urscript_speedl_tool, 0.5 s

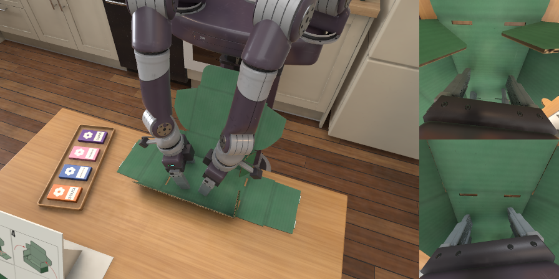R -57 723 457, 26 97 -3, 13 0 99, 79. L 15 711 427, -23 96 13, -50 -1 -87, 80. Base. Camera 741, 1 78 63, 100 -1 0

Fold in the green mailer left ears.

speedl(in_tool([-0.001, 0.001, 0.000, 0.00, 0.00, 0.00]), a=5) # right
rq_move(38) # right
speedl(in_tool([0.006, 0.001, 0.035, 0.01, 0.02, 0.01]), a=5) # left
rq_move(38) # left
set_base([0.000, 0.000, 0.000])
